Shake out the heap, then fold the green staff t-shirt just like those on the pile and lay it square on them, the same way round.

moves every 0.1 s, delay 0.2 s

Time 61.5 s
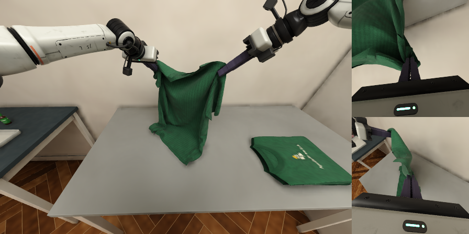C538 R543540369445571544578524558003e608506270 L472544406520557580403500524003e415512291 E500538

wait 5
L500500500500500500540
L500500500500500500540
L500500500500500500540
L500500500500500500540
L500500500500500500540
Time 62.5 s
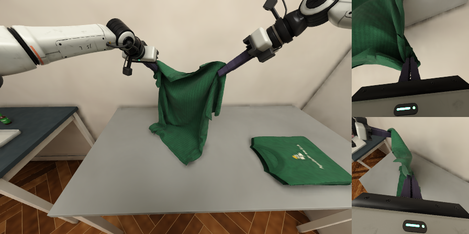C538 R543540369445571544578524558003e608506270 L472544406520557580403500524003e415512291 E500538

L500500500500500500540
L500500500500500500529
hold
hold
hold
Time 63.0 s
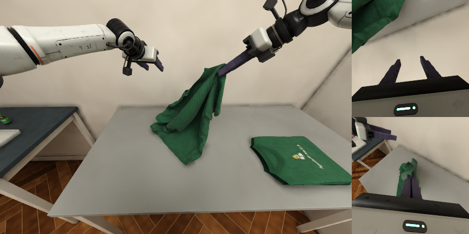C538 R543540369445571544578524558003e608506270 L472544406520557580403500524070e415512291 E500538

hold
hold
L498499497499499499500
L490495487496496497500
L482490477494494494500
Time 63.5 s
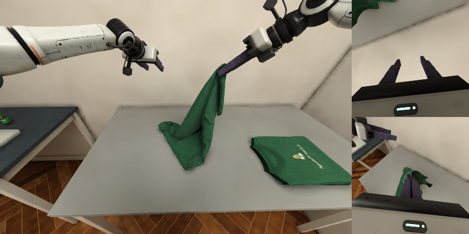C538 R543540369445571544578524558003e608506270 L472545405520557580403500524070e415512290 E500538

L479488472493493492500
L479489472492493492500
L480489473492493493500
L481490476493494494500
L489494485495497496500
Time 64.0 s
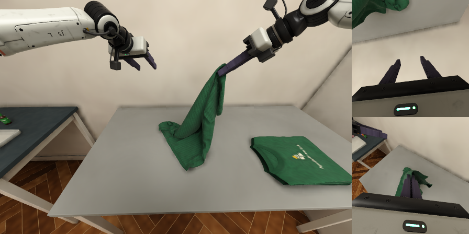C538 R543540369445571544578524558003e608506270 L462539393518564575402514512070e403507283 E500538

L497499495
hold
hold
hold
hold
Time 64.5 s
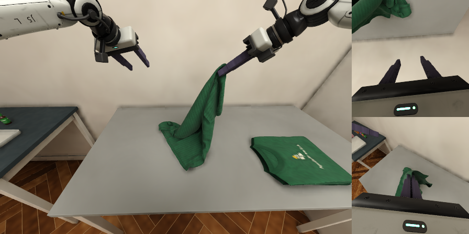C538 R543540369445571544578524557003e607506270 L458537387518567572402519507070e400506281 E500538

hold
hold
hold
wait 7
L502507491497494497490
L505514482494489494500
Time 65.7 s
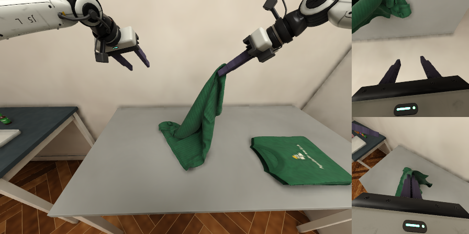C538 R543540369445571544578524558003e608506270 L458537387518567572402519507070e400506281 E500538

L507516479492488493500
L508516480492487493500
R500500501 L508517479492487493500
L508517479492488493500e504494499
L507516479492488493500
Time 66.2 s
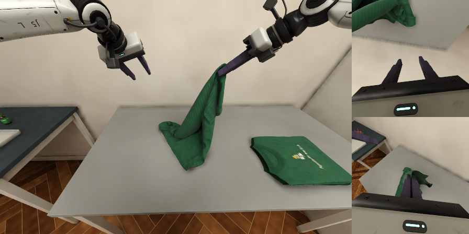C538 R543540369445571544578524557003e607506270 L462546377511575566407531481060e401504280 E500538

L507516479492488493500
L508517478492488493500
L508517479492488493500
L508516479492487493500
L509516479491487493500
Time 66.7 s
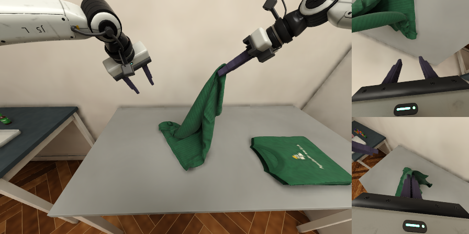C538 R543540369445571544578524558003e607506270 L466555365507582556419538455060e402502280 E500538

L508516479492488493500
L508516478492488493500
L508516478492488493500
L509516479492488492500
L509517479492488492500
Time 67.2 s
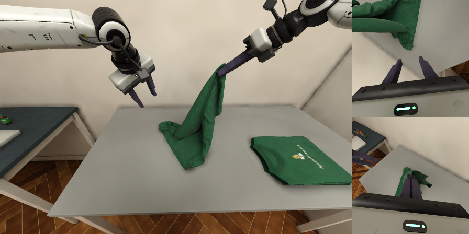C538 R543540369445571544578524558003e607506270 L470564353507589545438539432060e404503281 E500538

L509517479492487493490e503500502
L514521483493487496500e512499506
L521526487493486498500e521502512
L524529489493485498500e526504514
L523528490494485498500
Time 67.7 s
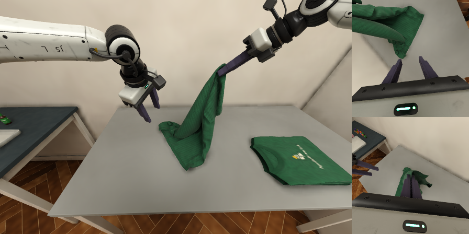C538 R543540369445571544578524557003e607506270 L478575343506594533462533414057e408504284 E500538

L523528489494486498500
L523528488494486498500
L523528488494486499500
L523528489494485499500
L524528489494485498500
